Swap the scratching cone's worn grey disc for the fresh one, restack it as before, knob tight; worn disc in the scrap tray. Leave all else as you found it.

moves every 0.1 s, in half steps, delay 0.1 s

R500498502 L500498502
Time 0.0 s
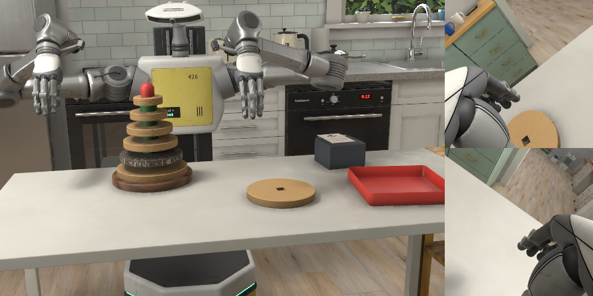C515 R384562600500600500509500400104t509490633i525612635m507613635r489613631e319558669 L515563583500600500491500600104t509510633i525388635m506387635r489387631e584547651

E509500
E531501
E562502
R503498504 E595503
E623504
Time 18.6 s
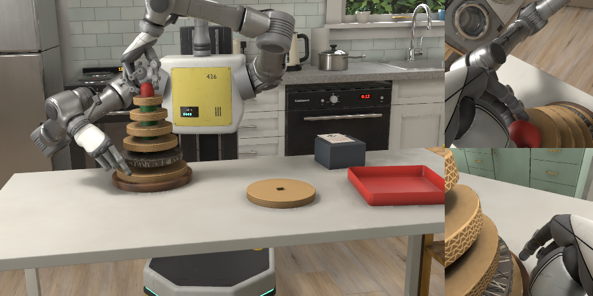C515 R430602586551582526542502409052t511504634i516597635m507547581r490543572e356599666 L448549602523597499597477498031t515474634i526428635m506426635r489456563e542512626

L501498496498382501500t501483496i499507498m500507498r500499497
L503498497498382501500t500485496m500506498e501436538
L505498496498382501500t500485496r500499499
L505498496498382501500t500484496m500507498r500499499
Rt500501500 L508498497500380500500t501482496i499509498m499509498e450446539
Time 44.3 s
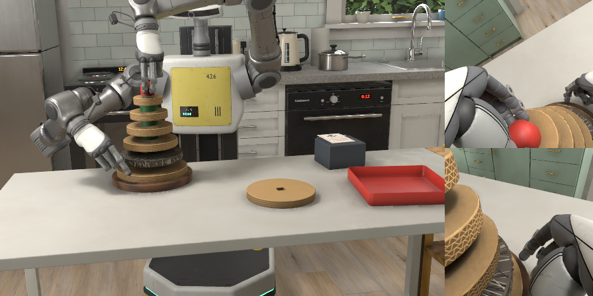C515 R430602586551582526541502409051t511505634i516597635m507547581r490543572e356599666 L448548601488597520449477583031t514475634i525428635m507426635r489453560e522484649

Rt500500501 L511498507501384497500t500482495e417510519
L509498507501392497500t500482496m500507498e426516512
L506498506501432497500t500480495m500507498e451514505
L504498505502474499500t501478494m500508497e478510499
Lt501479494
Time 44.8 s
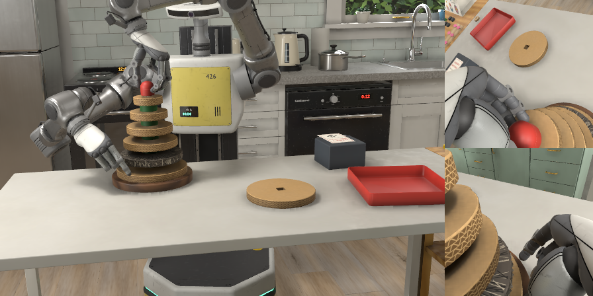C515 R430602586551582526541502409051t511505634i516597635m507547581r490543572e356599666 L449548601478597505404478517031t514475634i526429635m507427635r489453560e508485652

Lt500479494
L503498503500500500500t500479494
Rt500500499 Lt500479495
Lt500479495
Lt500479495i499507498
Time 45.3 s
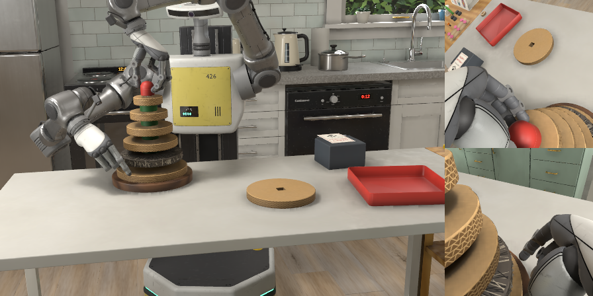C515 R430602586551582526542502409051t511505634i516597635m507547581r490543572e356599666 L449548601478598504404478515031t514475634i526429635m507427635r489453560e508485652

Lt500482496i499506499m500507498
Lt500492498i500502499m500503499
L503498503503504501500t500501500i500499500m500499500
L503498503503512501500
Rt500500501 L503498503501520502500i500499500m500499500
L501500502500542500500t500500499i500499500m500499500
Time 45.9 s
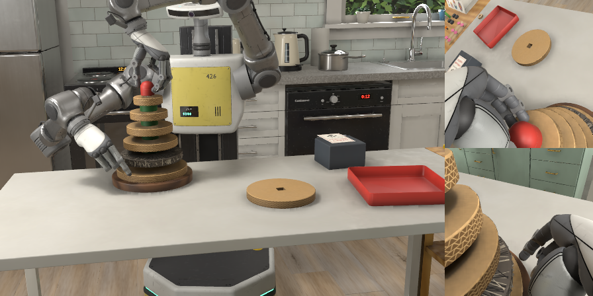C515 R430602586551582525542502409052t511504633i516597635m507547581r490543572e356599666 L449548601478597507405477522035t514478634i526427635m507426635r489453560e510485652

L499500498500566500500t500501500i500498500m500497500
L497500499501590502500t499504500i500493500m500493500r500501502e552496484
L497498499501610502500t499504500i500493500r500502506
L496498501501618502500t500502500r500503507
L496500501501620502500t500499500i500497500r500502507e578520464
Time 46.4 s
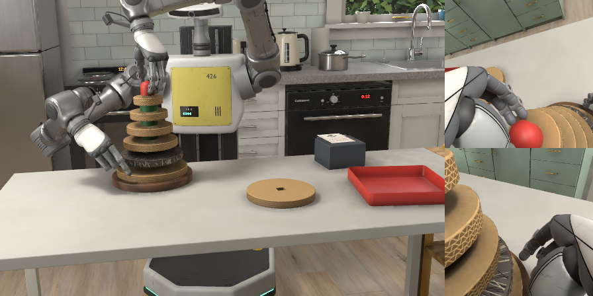C515 R430602586551582525542502409051t511505634i516597635m507547581r490543572e356599666 L449548601491597521454477586046t513482634i526420635m507419635r489455565e525485647

L496500501499620503500r500501505
L495498504499620504500e572540458
L496498506501620504500r500500502
Rt500500499 L498498505501620502500
L498500505501620502500e535564454
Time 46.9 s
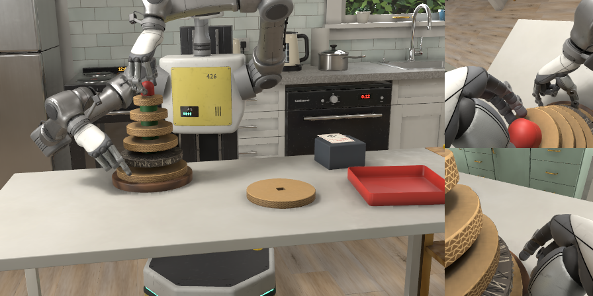C515 R430602586551582526542502409051t511504634i516597635m507547581r490543572e356599666 L448548601515597518556477579046t514480634i526418635m507419635r489456571e542495637

L498500507501620504500
L501498508501620504500
L502498506503620501500e482570460
L502498506503620501500
Rt500500501 L503500508503620501500
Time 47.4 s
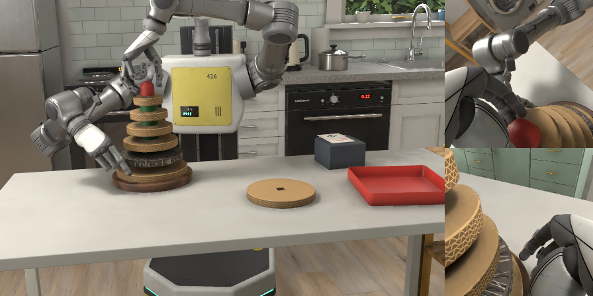C515 R430602586551582525542502409052t511504633i516597635m507547581r490543572e356599666 L448548602522597495596477485046t514480634i526418635m507419635r489456571e541512626

L505500507503622501500e435548483
L506500506502618499500e425534493
Rt500501500 L504498505502582499500e442520499
L501500504502534499500
hold
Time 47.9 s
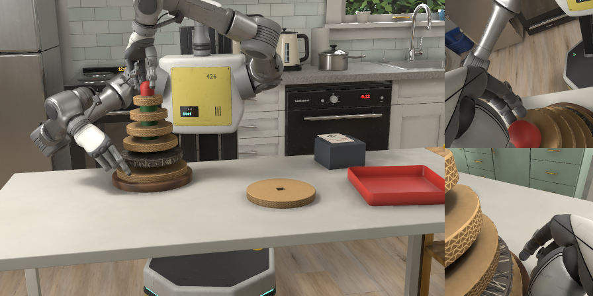C515 R430602586551582526541502409051t511505634i516597635m507547581r490543572e356599666 L449548602512598481556478420046t514480634i526418635m507419635r489456571e528519624

L503500503500500500500
L503498501
L503498501t500499500m500501500
Lt501496500i500504500m500504500
Lt501495500i500507500m500505500
Li500509500m500505500
